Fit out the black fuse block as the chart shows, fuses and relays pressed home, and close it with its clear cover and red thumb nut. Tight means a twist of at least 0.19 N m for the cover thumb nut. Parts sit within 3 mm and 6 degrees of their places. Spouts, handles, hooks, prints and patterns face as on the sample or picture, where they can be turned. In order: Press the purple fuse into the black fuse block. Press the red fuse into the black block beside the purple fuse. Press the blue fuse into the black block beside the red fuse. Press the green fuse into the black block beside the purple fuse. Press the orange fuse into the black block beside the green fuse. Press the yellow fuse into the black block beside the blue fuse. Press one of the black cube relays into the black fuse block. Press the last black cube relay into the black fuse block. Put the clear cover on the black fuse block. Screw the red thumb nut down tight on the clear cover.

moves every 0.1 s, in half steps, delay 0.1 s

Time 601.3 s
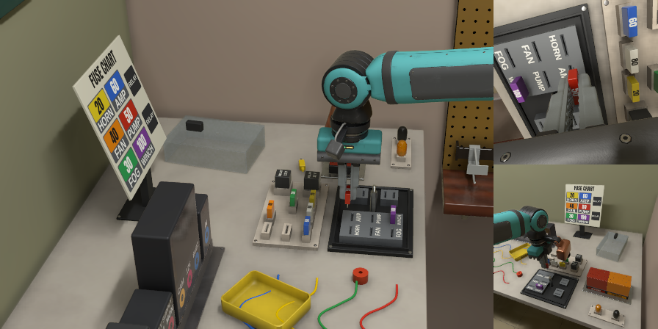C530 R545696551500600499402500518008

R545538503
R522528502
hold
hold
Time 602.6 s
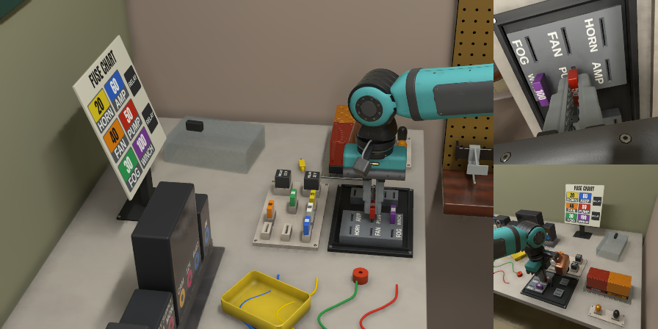C530 R554705552500600500402500518008

R502538499
R502524501
R502512501
R502502501
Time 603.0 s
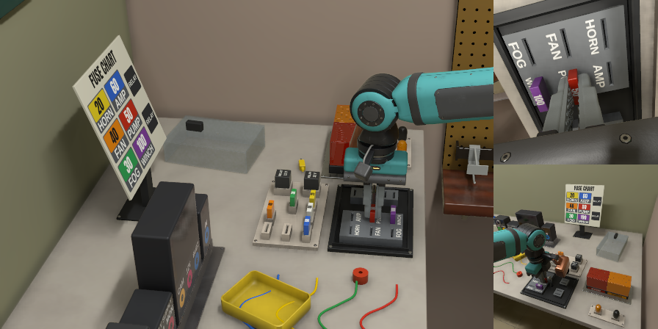C530 R554707552499600500402499518008

R502496501
R502494499
hold
hold
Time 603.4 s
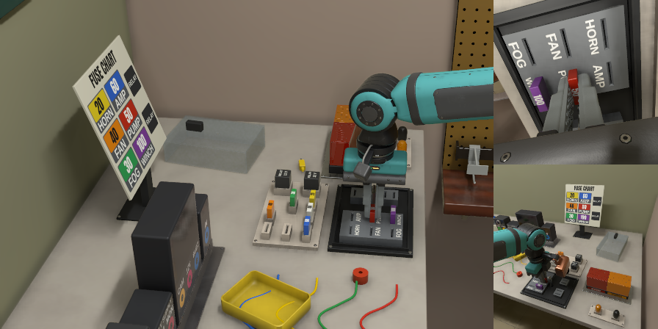C530 R554707552500600500402500518008

hold
R502494499500500500514
hold
hold
R500498500
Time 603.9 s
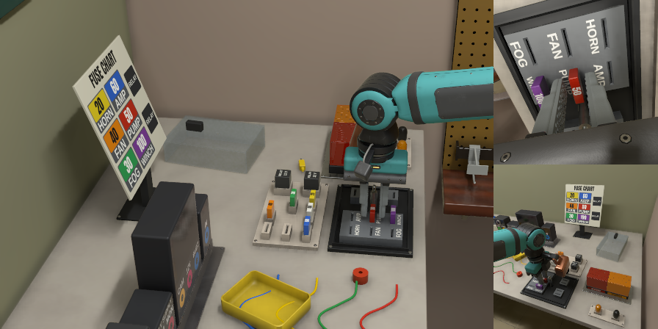C530 R554706552499600500402499518022

R500496500
R500482500
R496466499
R475452493
R446448484
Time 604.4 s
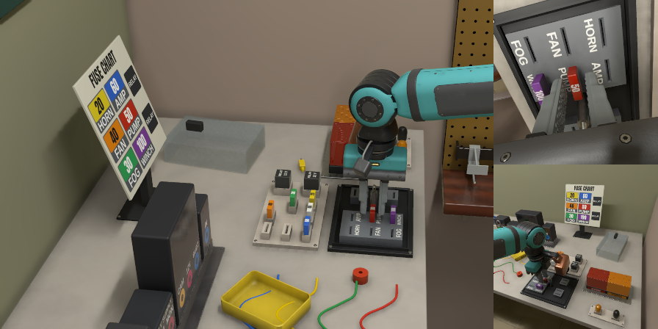C530 R554704552500600500402499518022

R413458476
R390470469
R384484468
R388496469
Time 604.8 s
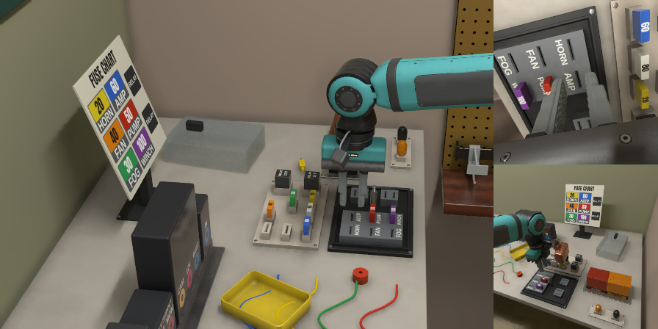C530 R544698549500600500402500518022

R402504473
R418508475
R441514482
R460516486
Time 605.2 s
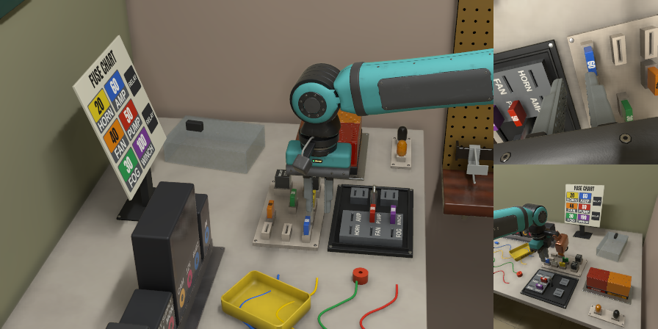C530 R527698545500600500402500518022

R479512494
hold
R496502499
hold
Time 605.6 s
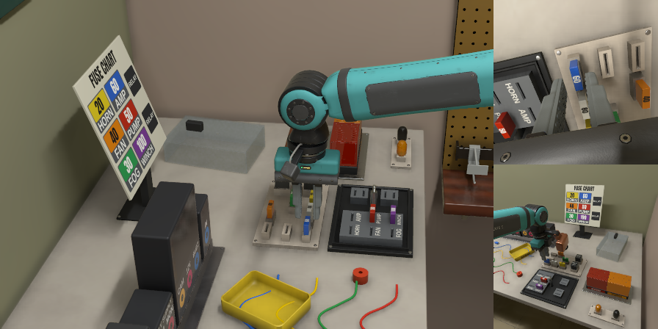C530 R523701544500600500402500518022

hold
R502512499
R502526499
R502534499
R500534500
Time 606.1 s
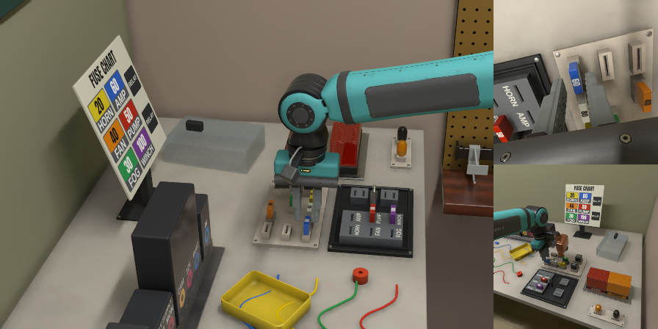C530 R523703544499600500402499518022

R502524501
hold
hold
R502500499500500500478
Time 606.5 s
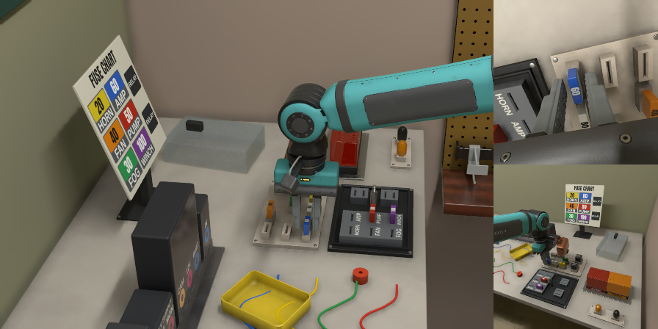C530 R523707544500600500402500518022

hold
hold
hold
R502494499
R502480499
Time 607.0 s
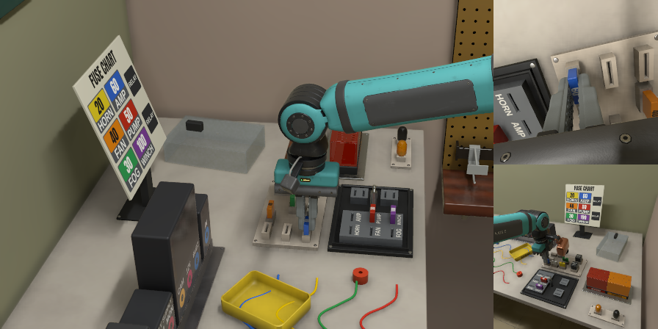C530 R523707544500600500402500518008

R506460502
R530442513
R557434525
R589448539
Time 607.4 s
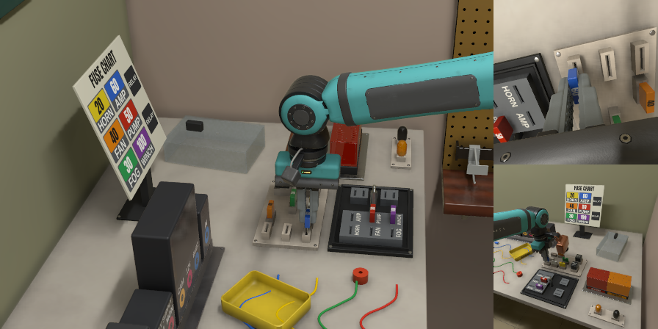C530 R524702545500600500402500518008

R605470548
R603496545
R590516539
R565528528
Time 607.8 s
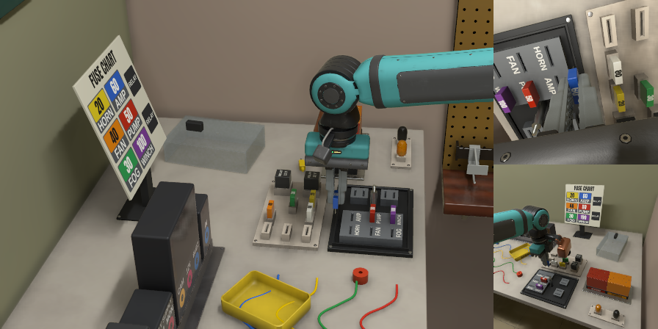C530 R537697550499600500402499518008

R539532516
R521526508
hold
hold
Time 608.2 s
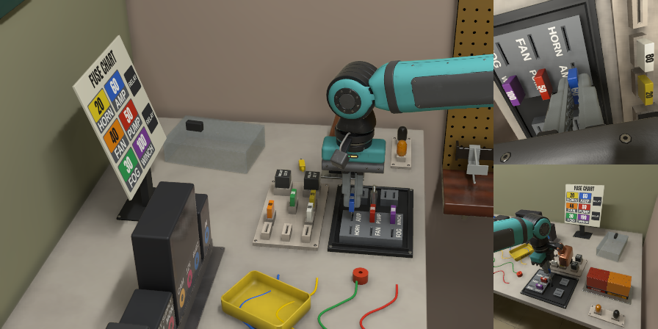C530 R544701554500600500402500518008

hold
hold
R501502498
R501508498
R501516498
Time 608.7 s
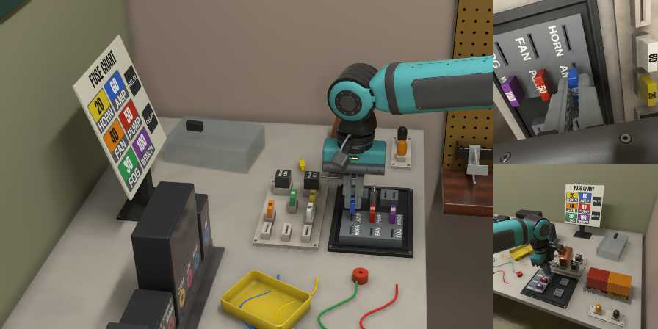C530 R545703554500600500402500518008

R500522500
R502526501
R502532501
R502538499
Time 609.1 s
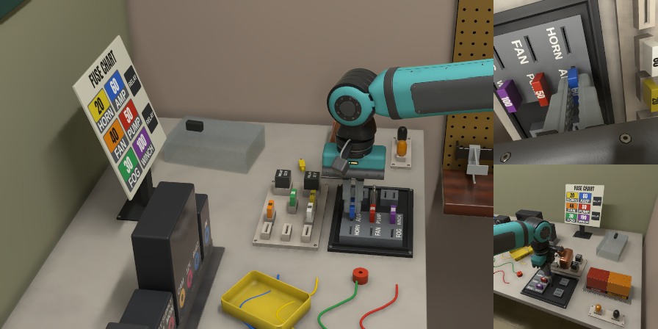C530 R545705554500600500402500518008

R501538498
R501524498
R501510498
R501502498
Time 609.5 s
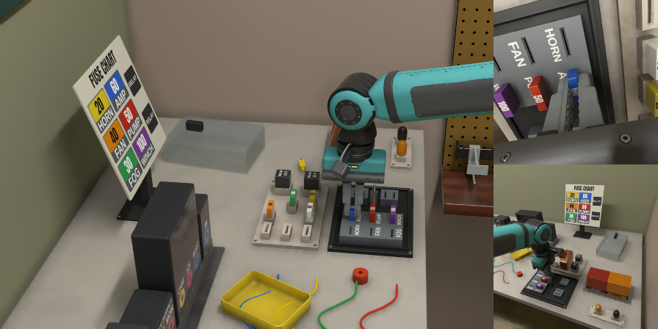C530 R545707554499600500402499518008

R502496499
R502494499
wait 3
R501494498500500500514
hold
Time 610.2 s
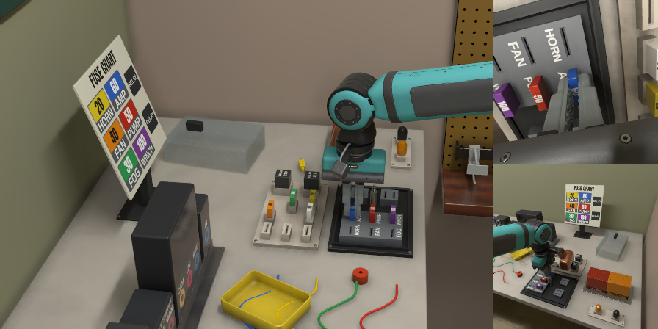C530 R545707554500600500402500518008

hold
hold
R500488500
R499468502
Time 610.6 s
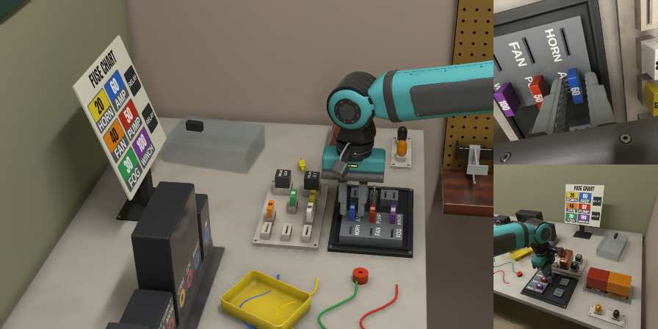C530 R545706554500600500402500518022

R480452511
R446444528
R412454545
R387470558
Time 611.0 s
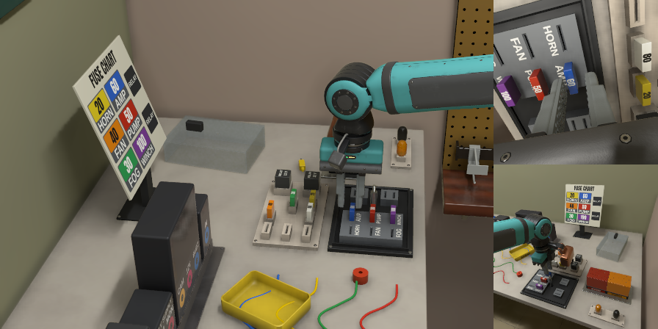C530 R543701555500600500402500518022

R384488559
R392500553
R414510543
R436516531
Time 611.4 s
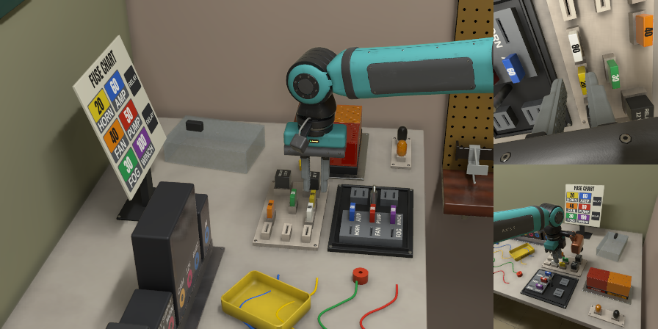C530 R526698563500600500402500518022

R461516520
hold
hold
hold
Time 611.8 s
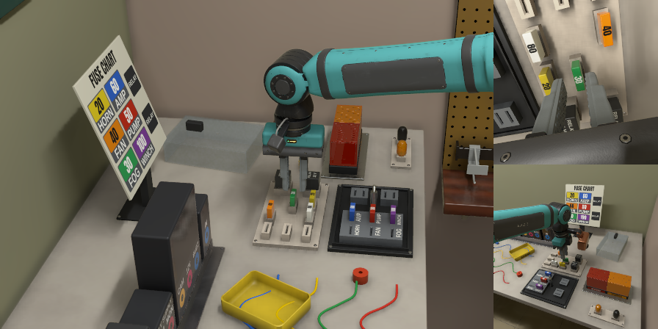C530 R518701568500600500402500518022

hold
R500512500
R500526500
R500536500
R502534499
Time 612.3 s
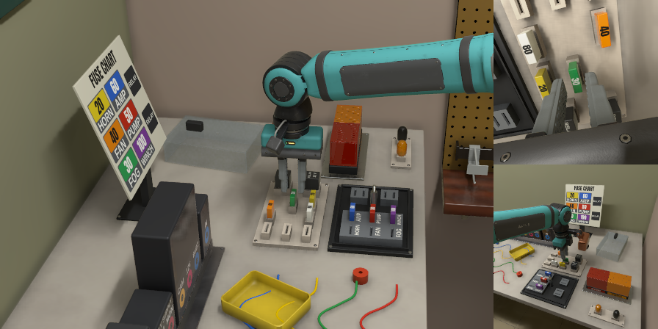C530 R517702568500600500402500518022

R502524499
hold
hold
R502498499500500500478
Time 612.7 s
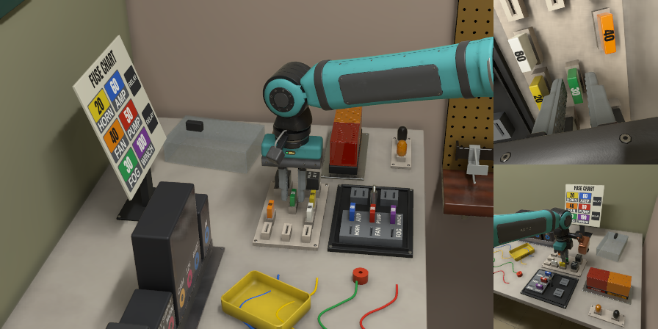C530 R517707568500600500402500518022

R502498499
hold
hold
R501494498
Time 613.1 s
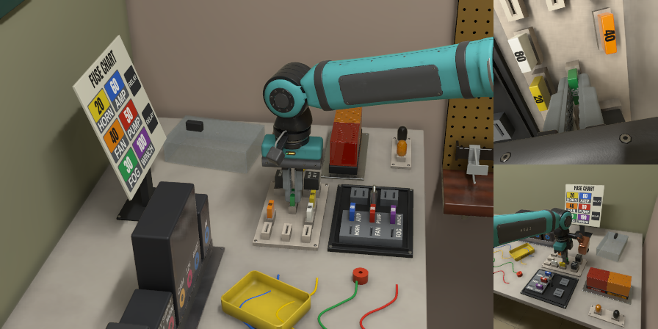C530 R517707568500600500402500518008

R501480498
R503460497
R520438489
R541424475
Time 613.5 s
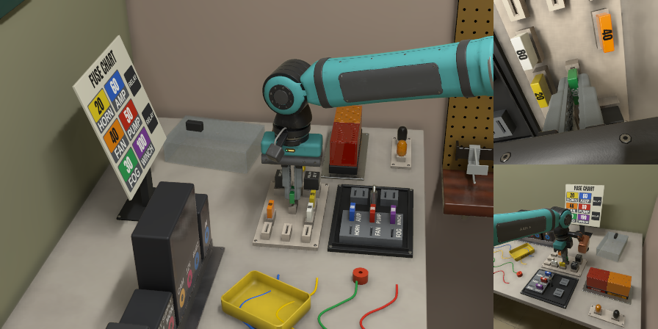C530 R517704568500600500402500518008

R572430455
R597448439
R617470429
R625486423
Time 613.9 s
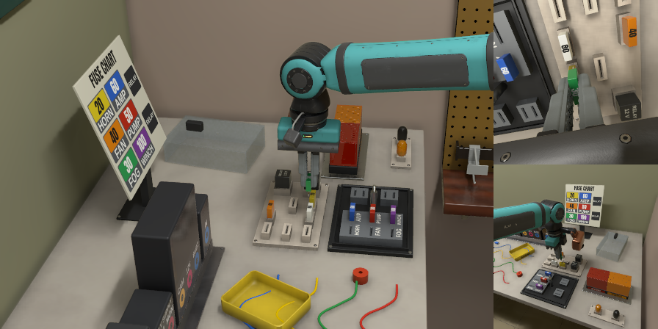C530 R527695562500600500402500518008

R630494420
R628498419
R623504424
R613512429
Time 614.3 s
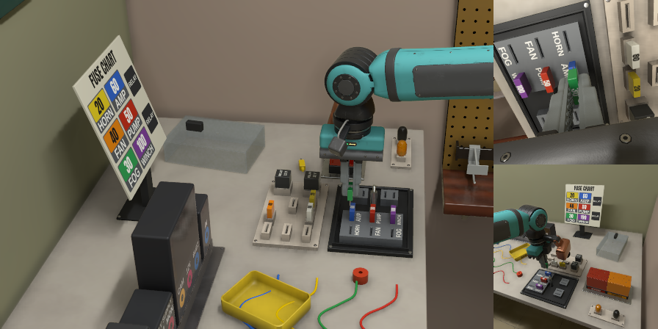C530 R546694550500600500402500518008

R594526443
R573538457
R548542473
R525540485
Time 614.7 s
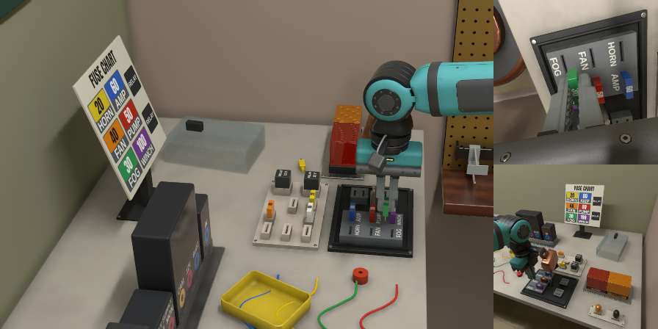C530 R559698542500600500402500518008

R513528491
hold
hold
hold
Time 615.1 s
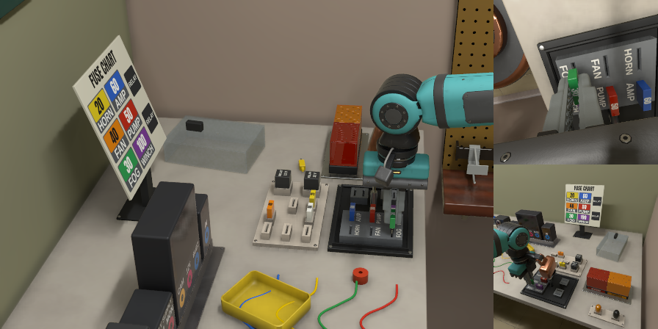C530 R561702540500600500402500518008

hold
R502504501
R502508501
R502516501
R501522498
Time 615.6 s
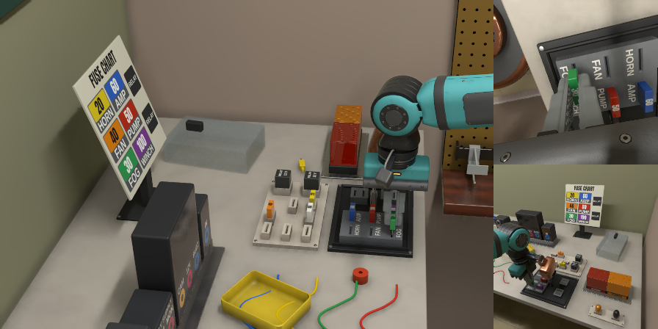C530 R561703540500600500402500518008

R501526498
R502532499
R502536501
R502536501
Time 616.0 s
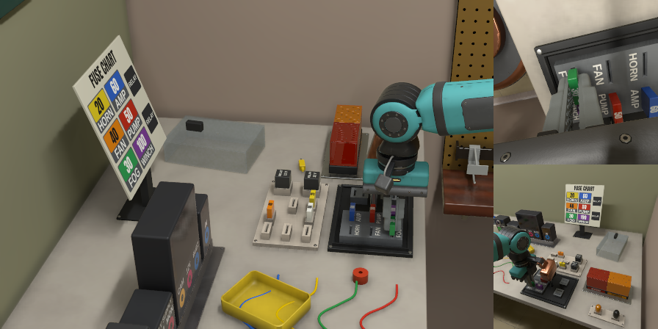C530 R561706540500600500402500518008

R502520501
R502510501
R502502501
R502494501
hold
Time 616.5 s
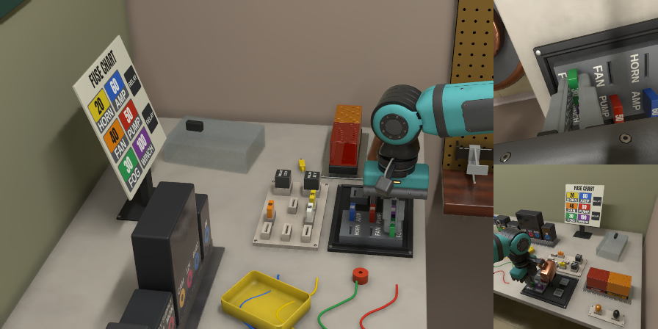C530 R561707540500600500402500518008

hold
hold
hold
R502492501500500500514
hold
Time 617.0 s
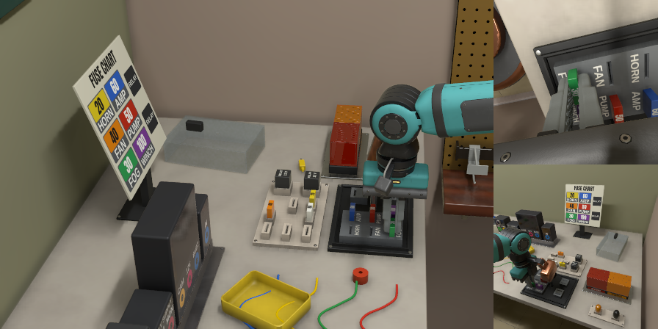C530 R561707540500600500402500518008

hold
R501498498
R501490498
R501474498
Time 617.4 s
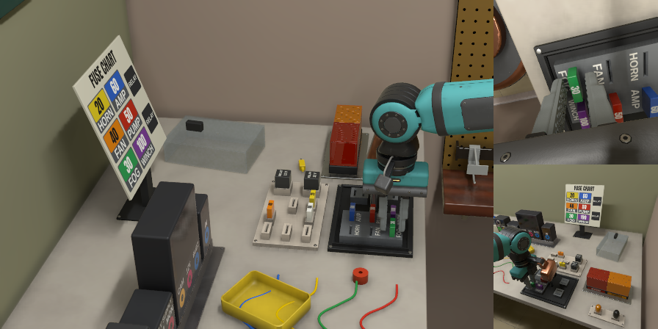C530 R561706540500600500402500518022

R484458506
R454446515
R419452526
R389466536
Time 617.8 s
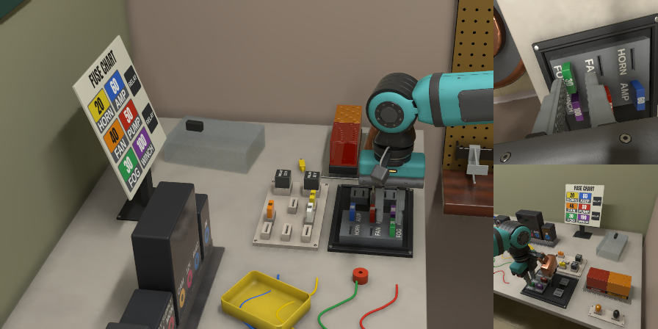C530 R558701541500600500402500518022

R373480541
R364490543
R362496544
R359498546
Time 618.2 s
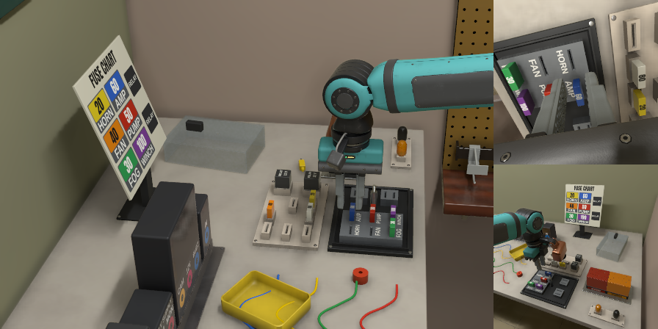C530 R540697547501600500402501518022

R363500545
R368500542
R383502536
R399506530
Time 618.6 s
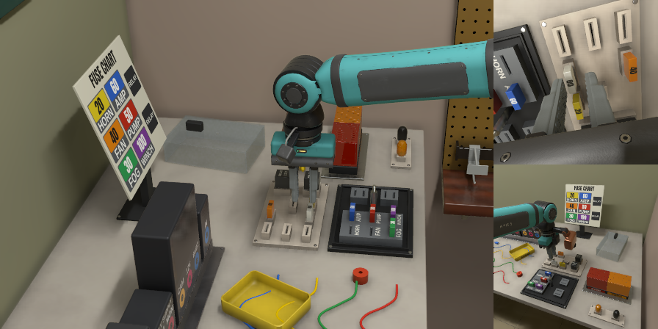C530 R520698554501600500402501518022

R422512525
R445516517
R466516511
hold
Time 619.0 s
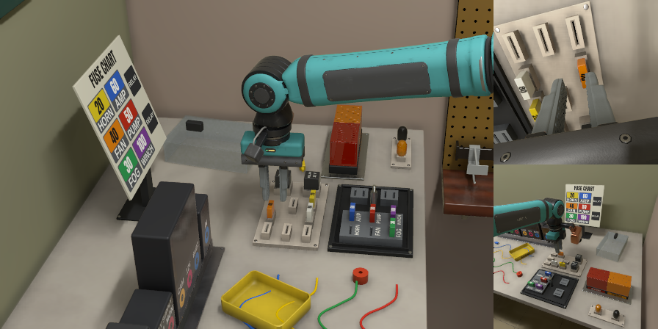C530 R508700558501600500402501518022

hold
hold
hold
R502514501
R502526501
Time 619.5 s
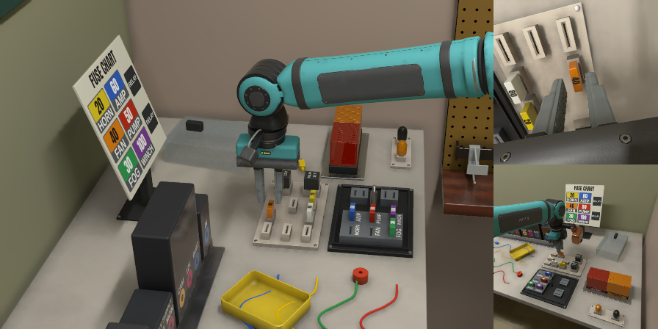C530 R506701558500600500402500518022

R502536501
R502534501
R501524498
hold
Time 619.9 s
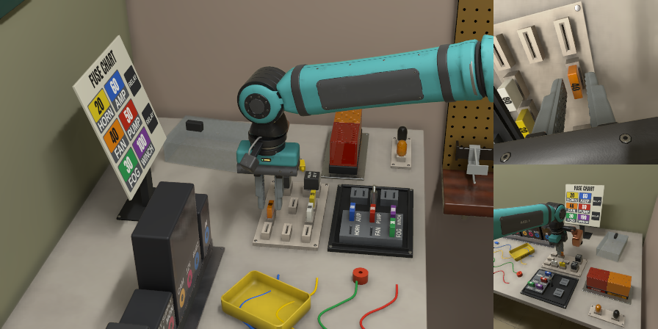C530 R506704558500600500402500518022

hold
R502500499502500501478
hold
hold
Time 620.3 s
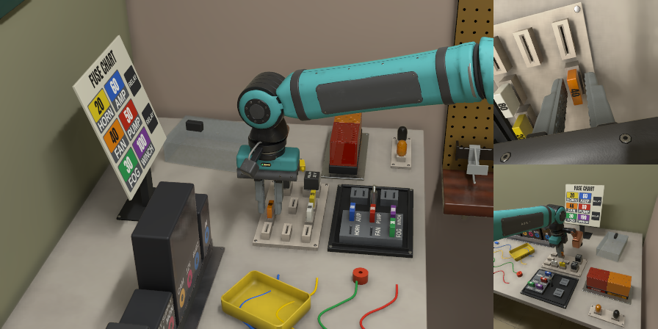C530 R506707558500600500402500518011

hold
R502494501
R502478501
R507458498
R531436488
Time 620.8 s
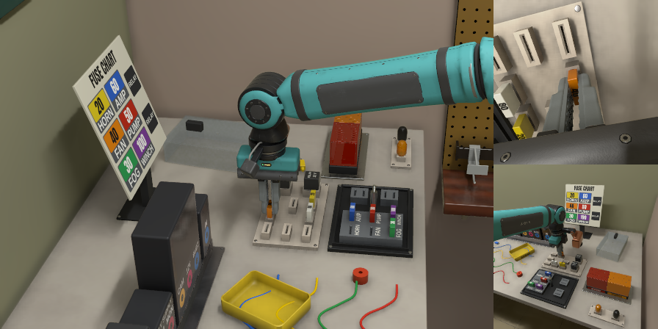C530 R506707558500600500402500518008

R563426477
R600438465
R628458455
R645478449
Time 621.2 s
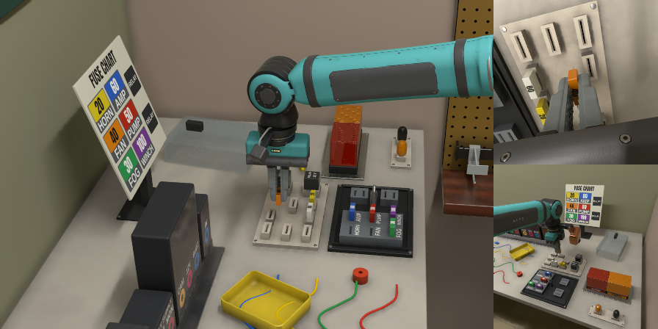C530 R512698556500600501402500518008

R651492447
R650498446
R642506451
R624518456
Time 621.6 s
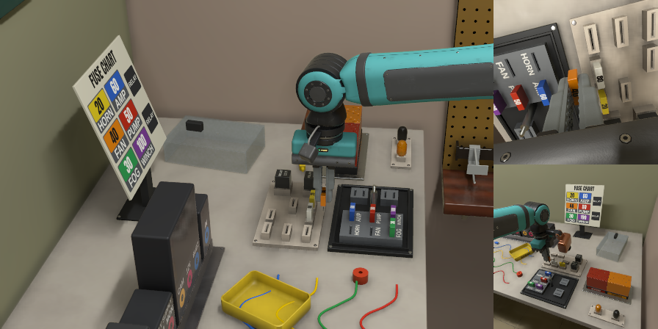C530 R534695549500600501402499518008

R600530465
R568536476
R540538485
R519528493
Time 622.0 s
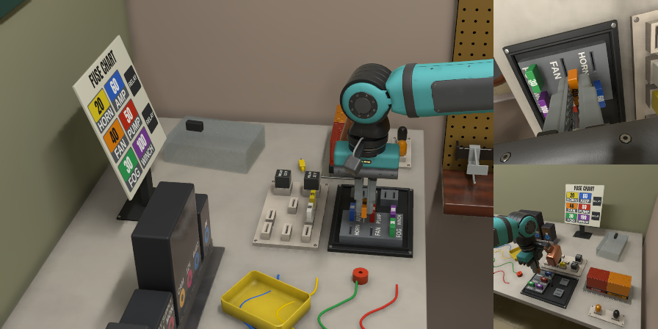C530 R550699543500600501402500518008

hold
hold
hold
R502498499
